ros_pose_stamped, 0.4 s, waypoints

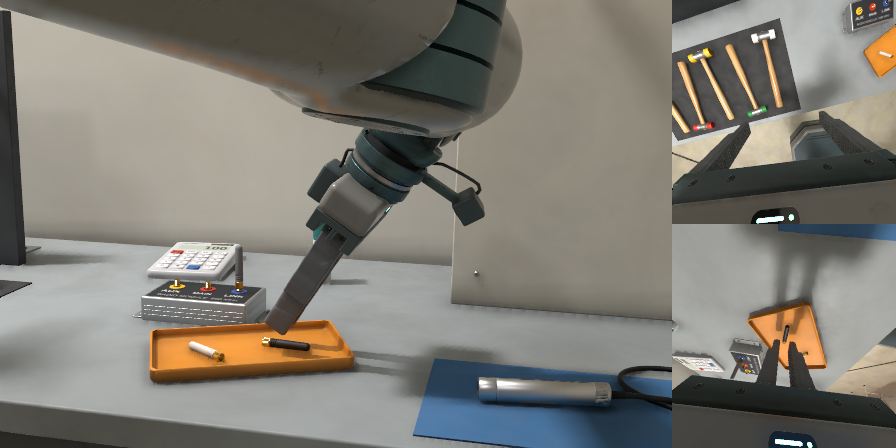R 823 -170 41, 5 55 -84, -100 -4 -8, 16. L 674 260 245, 0 0 -100, 0 -100 0, 128. Camera 131 -462 280, 93 32 -19, 33 -94 2
right_pose: {position: {x: 0.8227, y: -0.1699, z: 0.0414}, orientation: {x: -0.699, y: 0.656, z: 0.176, w: 0.225}}
right_gripper: {position: 0.0163}
left_pose: {position: {x: 0.6740, y: 0.2598, z: 0.2448}, orientation: {x: 1.000, y: 0.000, z: -0.001, w: 0.000}}
left_gripper: {position: 0.1280}

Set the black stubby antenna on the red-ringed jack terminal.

right_pose: {position: {x: 0.8241, y: -0.1677, z: 0.0218}, orientation: {x: -0.697, y: 0.657, z: 0.175, w: 0.230}}
left_pose: {position: {x: 0.6742, y: 0.2598, z: 0.2446}, orientation: {x: 1.000, y: 0.000, z: -0.001, w: 0.000}}
